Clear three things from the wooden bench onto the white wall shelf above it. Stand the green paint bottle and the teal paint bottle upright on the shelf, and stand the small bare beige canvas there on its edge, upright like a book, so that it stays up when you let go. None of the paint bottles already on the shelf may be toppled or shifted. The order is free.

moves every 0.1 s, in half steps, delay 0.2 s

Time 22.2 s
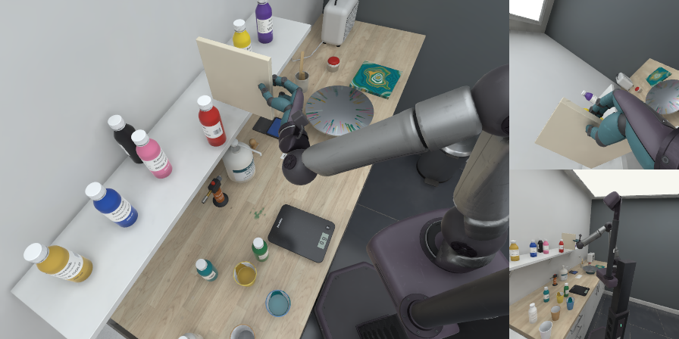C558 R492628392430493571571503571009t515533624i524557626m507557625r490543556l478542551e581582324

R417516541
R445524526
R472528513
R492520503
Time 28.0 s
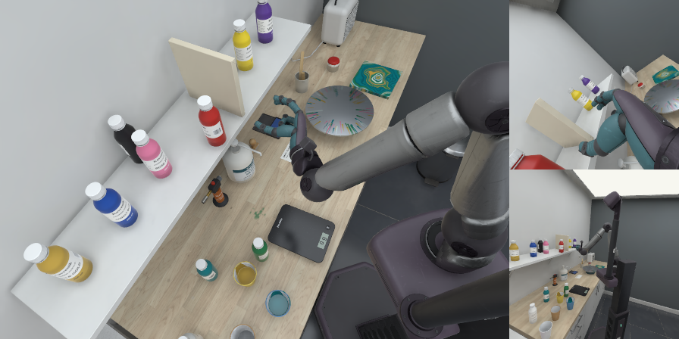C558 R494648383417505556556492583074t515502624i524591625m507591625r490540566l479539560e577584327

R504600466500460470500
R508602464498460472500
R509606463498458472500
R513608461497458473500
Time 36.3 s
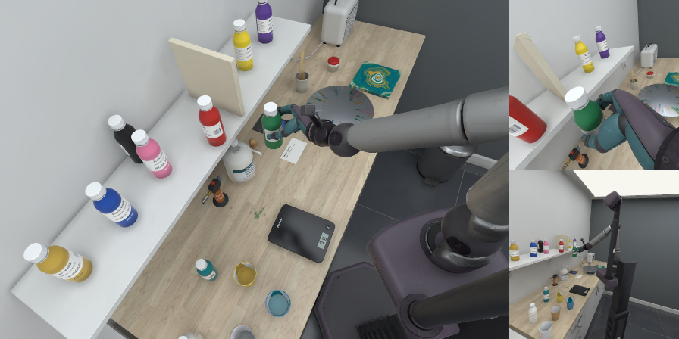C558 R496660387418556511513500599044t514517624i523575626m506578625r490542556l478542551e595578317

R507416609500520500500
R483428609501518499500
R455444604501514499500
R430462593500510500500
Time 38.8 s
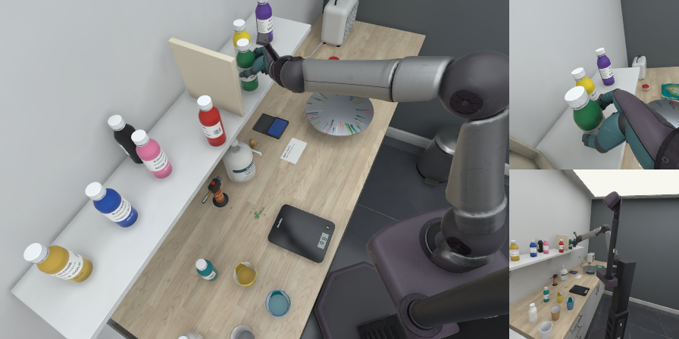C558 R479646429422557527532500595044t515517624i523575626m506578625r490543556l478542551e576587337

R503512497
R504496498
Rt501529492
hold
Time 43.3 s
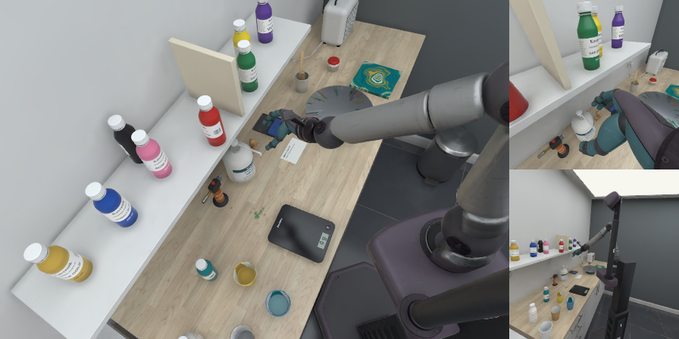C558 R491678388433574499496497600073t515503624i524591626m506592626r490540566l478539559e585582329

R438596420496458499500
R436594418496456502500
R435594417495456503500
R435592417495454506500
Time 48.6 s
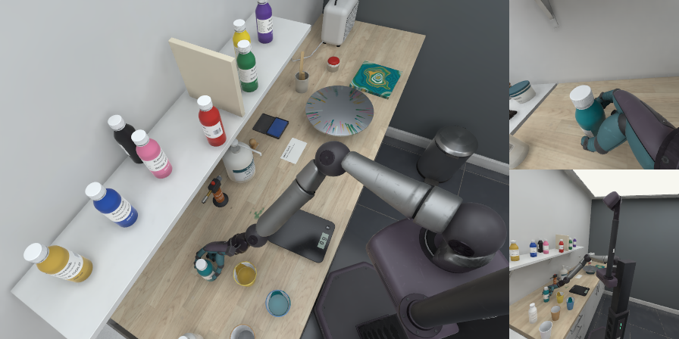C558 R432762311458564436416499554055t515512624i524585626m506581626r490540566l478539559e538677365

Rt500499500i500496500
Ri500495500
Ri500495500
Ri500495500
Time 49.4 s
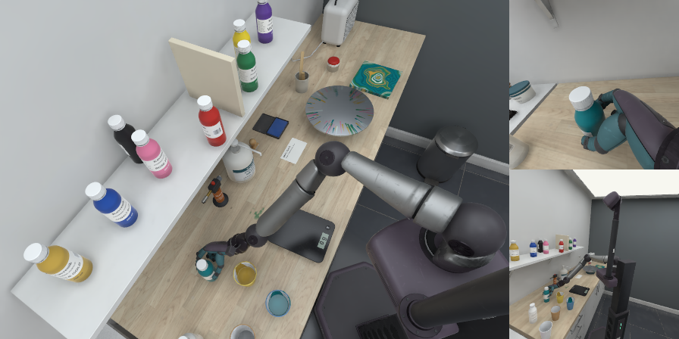C558 R432762311458564436416499554050t515512624i524574626m506581626r490540566l478539559e538677365

R504488498t502529494i499486497m500487497l501500497
R504472498t502528494i499484497m500486497r500500497
R512446495t503528493m499485496r500500497l501500498
R528422487l500500498
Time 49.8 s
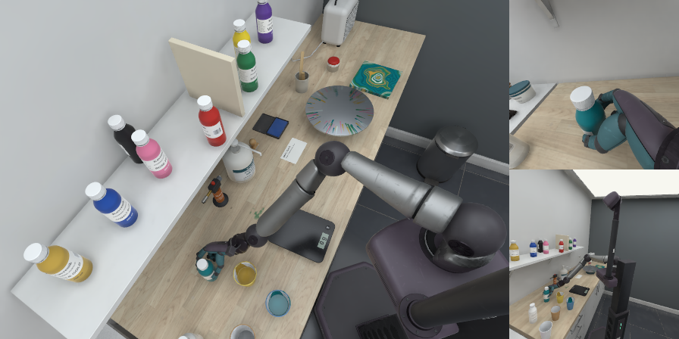C558 R432762311458564436416500554044t514517624i524574625m507578625r490540563l479539557e538676365

R546402482500504500500t504529493m499486496r500500497l500500498
R560390484500510500500
R566380492499518499500r500501497l500501498
R570374503499526499500
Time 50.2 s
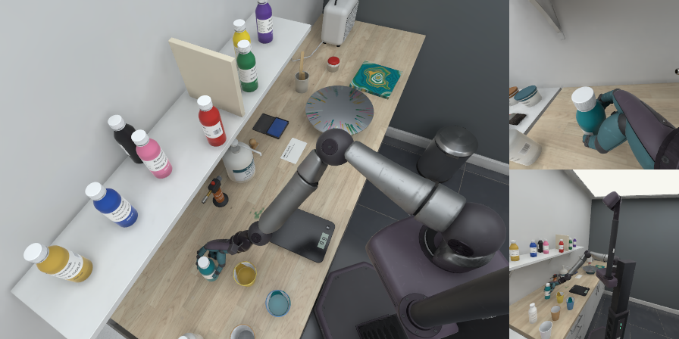C558 R436749309457564436417499555044t514516624i524573625m506577625r490540560l479540554e538664366

R569368511501532499500
R566364513501536499500r500501498l500501498e538348464
R562362512501538499500
R556360510501538499500
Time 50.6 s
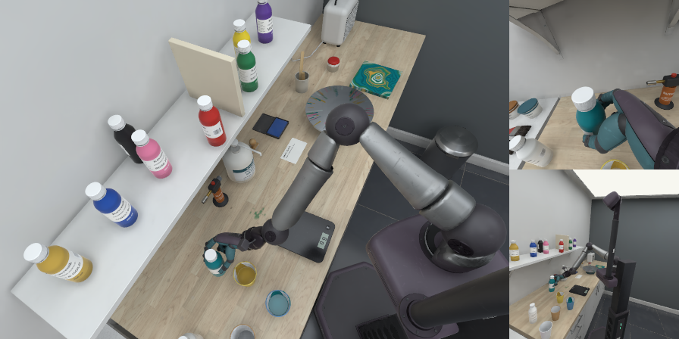C558 R447729310448564443426500567044t514516624i524573625m506577625r490541558l479541553e541639365

R550358507501538499500t504529493r499501499
R544354502501538499500
R535350500501538499500
R528348496501536499500
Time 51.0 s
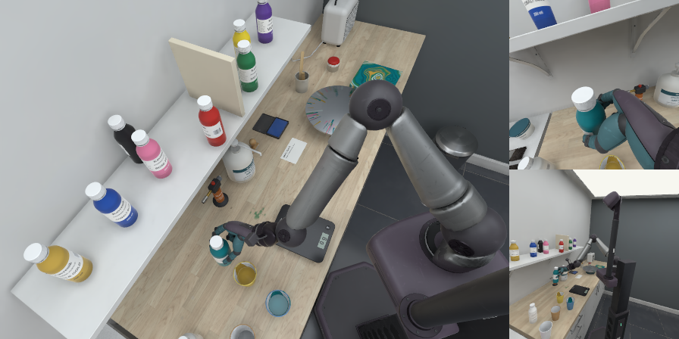C558 R455706312438565456443500582044t514516624i524573625m506577625r490542556l478541551e549615356

R521346492501536499500
R515346486499536499500
R508346485499536499500e569442433
R502346480500534500500
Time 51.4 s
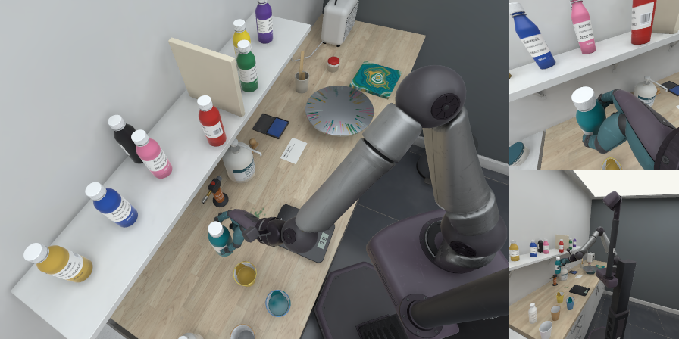C558 R459681313431566471461500592044t514516624i524573625m506577625r490542556l478541551e562594340

R492348482500534500500
R483352482501532499500
R463366493500530497500
R437388510499526499500
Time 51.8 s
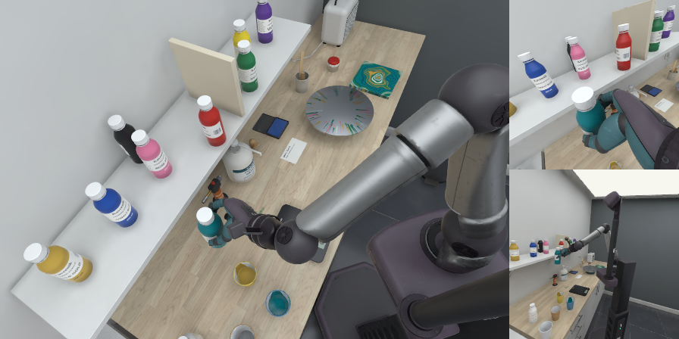C558 R458656311426566486481500598044t514516624i524573625m506577625r490542556l478541551e573585329

R411418530499518499500t505529493r500501500
R395448545500512500500
R390472557
R390490560
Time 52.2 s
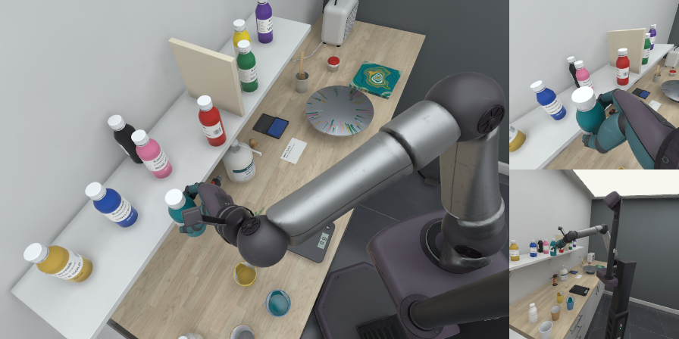C558 R447639313426567496495500600044t515516624i524573625m506577625r490542556l478541551e567587328

R401506556
R418526547
R442538531
R468544517
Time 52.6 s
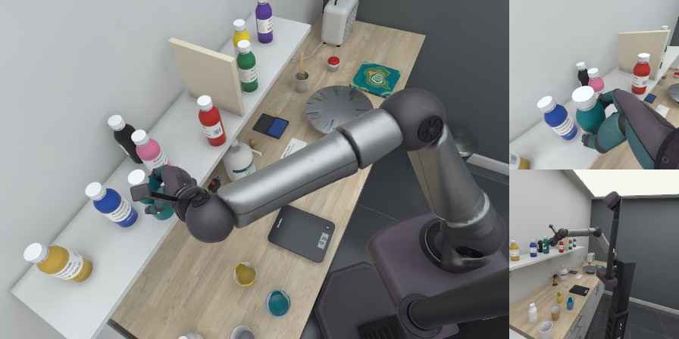C558 R429638323426568497497500600044t516516624i524573625m506577625r490543556l478541551e553596330

R490534505
R501520501
hold
hold
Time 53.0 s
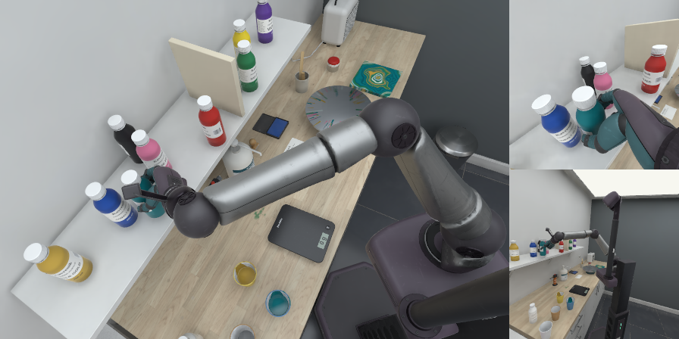C558 R423645326426567497496500600044t516516624i524573625m506577625r490543556l478541551e547602331

hold
hold
Rt502529493i498484496
hold
hold
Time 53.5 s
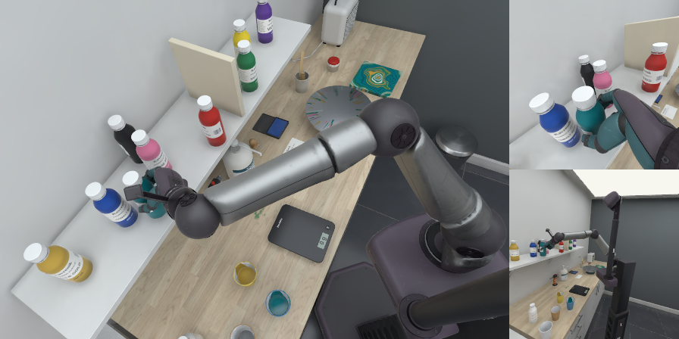C558 R423646327426567497496500600044t516516624i524573625m506577625r490543556l478541551e546602332

R505496497
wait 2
R506500500
R506504500
R506508500
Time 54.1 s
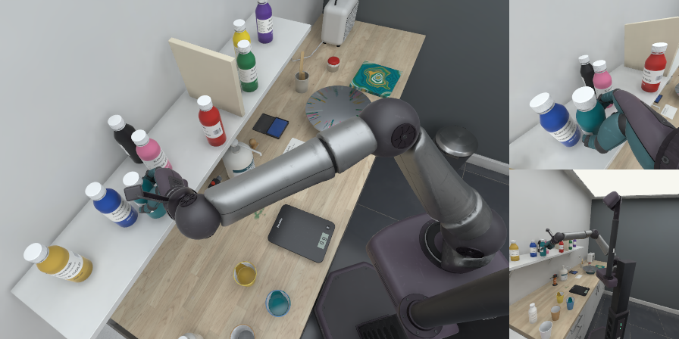C558 R423646326426567497496500600044t515516624i524573625m506577625r490543556l478541551e546602332

R504510498
R504512498
R504512498
R504496498
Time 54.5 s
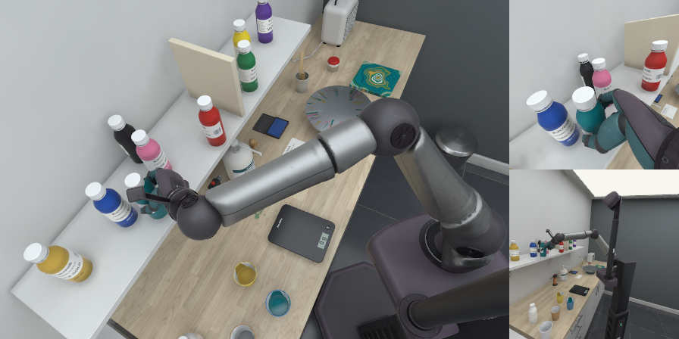C558 R423647327426567497496500600044t515516624i524573625m506577625r490543556l478541551e546602332

hold
hold
hold
hold
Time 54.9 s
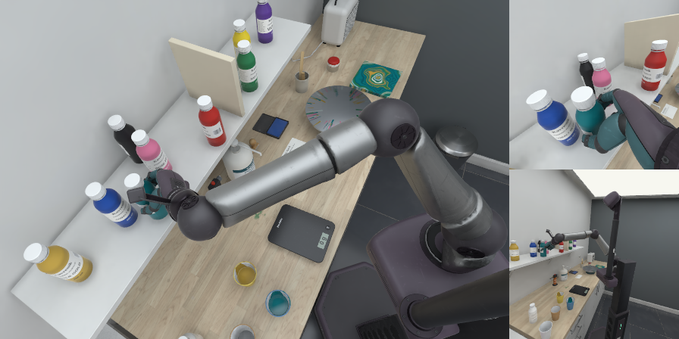C558 R423647326426567497496500600044t515516624i524573625m506577625r490543556l478541551e546602332

hold
R504498498t502526494i498486497m500488497
Rt501512498i499494499m500495499
Rt500499500i500501500m500501500
Rt500498500i500503500m500503500
Rt500496500i500504500m500504500
Rt500489500i500514500m500513500r500498502l500499502
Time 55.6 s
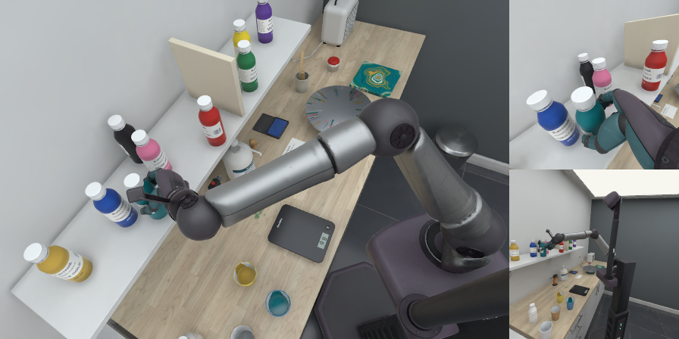C558 R423647327426567497496500600046t515515624i523574625m506577625r490543556l478541551e546602332

Rt500488500i500514500r500499504l501498505
Rt500493500i500510500m500507500l500499504
Rt500499500r500499506
Rl500500502
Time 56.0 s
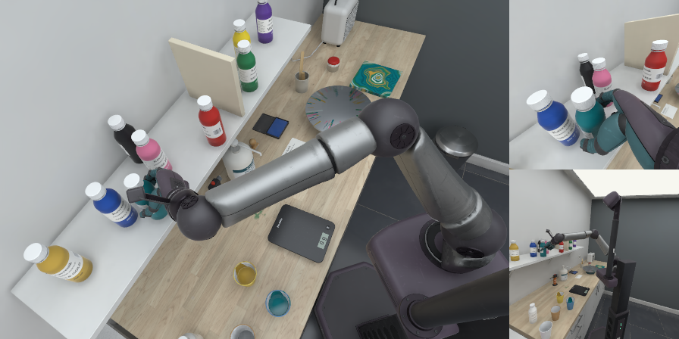C558 R423647327426567497496500600067t515505625i524586626m506588625r490541558l478540553e546602332

Rr500499505
Rr500500502
Rr500500502l501500502
hold
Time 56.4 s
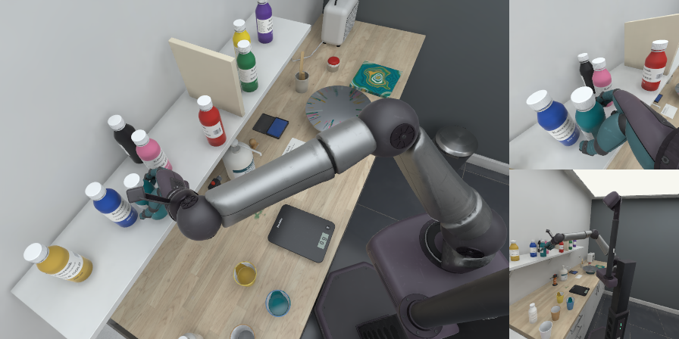C558 R423647327426567497496500600071t515504624i524589625m506590625r490540565l478540557e546602332

hold
R514488499t500498500i500502500m500502500l500500501
R527478500
R543464501
R551456500l500499501
R561452498
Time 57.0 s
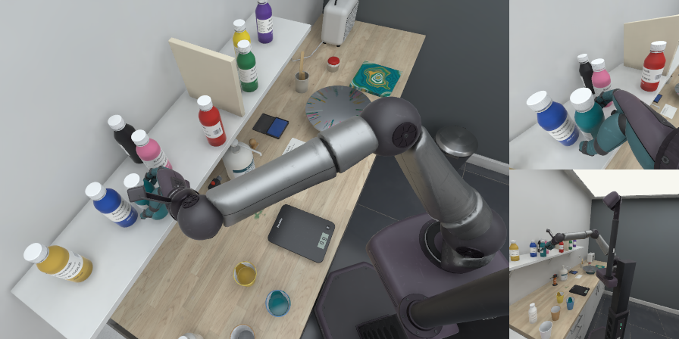C558 R424646327426567497496500600073t515503625i524591626m506591625r490540566l478540559e548601332

R570454491
R587462478
R600472464
R609484450
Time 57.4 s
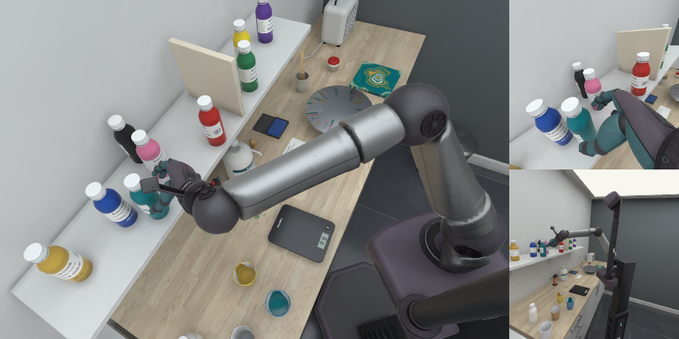C558 R433639326426567497496500600074t515502625i524591626m506591625r490540566l478539560e556595332

R615492444
R608498446
R595500451
R574500462
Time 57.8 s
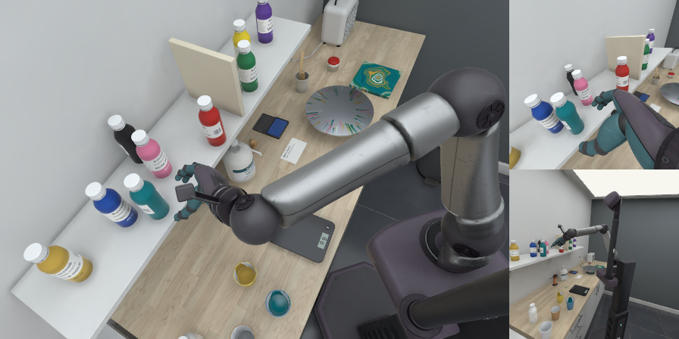C558 R450635319425566497496500600074t515502625i524591626m506592625r490540566l478539560e570586329

R552500472
R532500486
hold
R507498498
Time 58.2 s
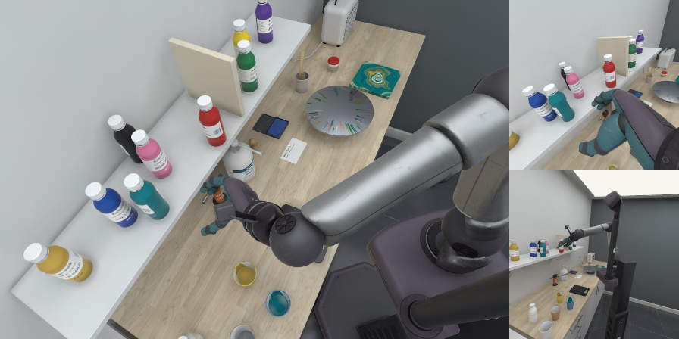C558 R463635312425567498497500600074t515502625i524591626m506592625r490540566l478539560e581581323

hold
hold
hold
hold
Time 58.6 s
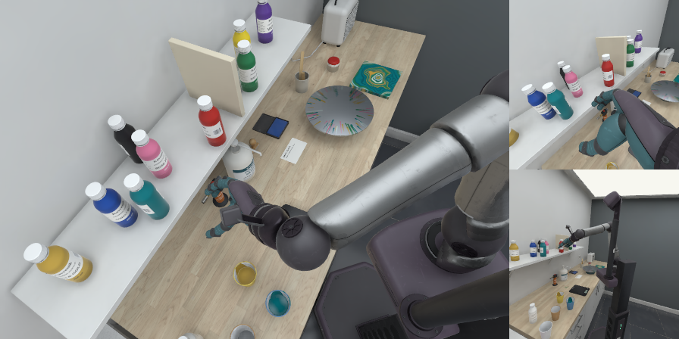C558 R465636311426567497496500600074t515502625i524591626m506592625r490540566l478539560e583581322

R501500501
hold
hold
hold
R504498501
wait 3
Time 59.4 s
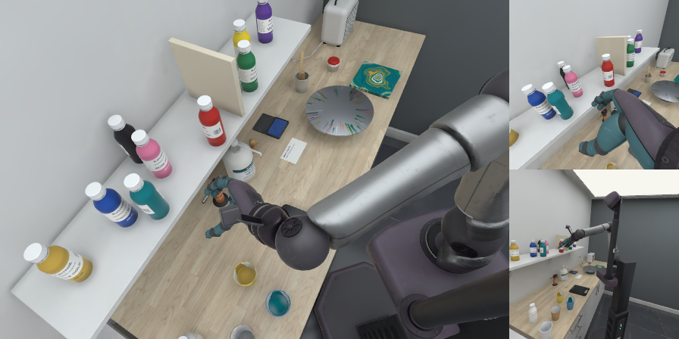C558 R465636311426567497496500600074t515502625i524591626m506592625r490540566l478539560e583581322

hold
hold
hold
hold
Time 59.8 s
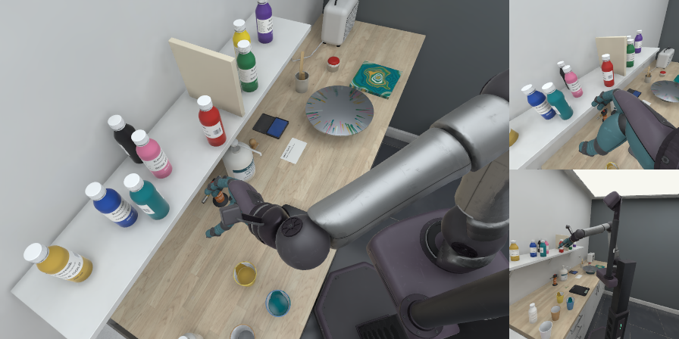C558 R465636311426567497496500600074t515502625i524591626m506592625r490540566l478539560e583581322

hold
hold
hold
hold
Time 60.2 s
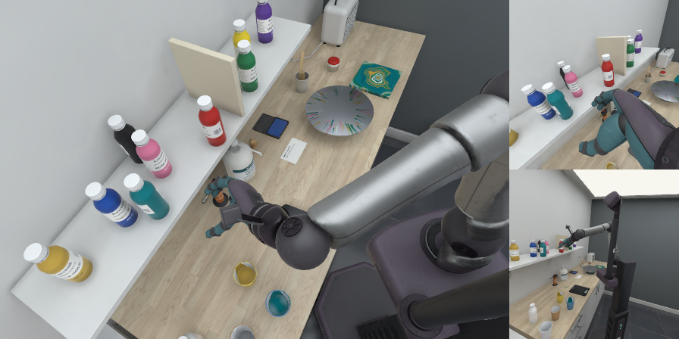C558 R465636311426567497496500600074t515502625i524591626m506592625r490540566l478539560e583581322

done
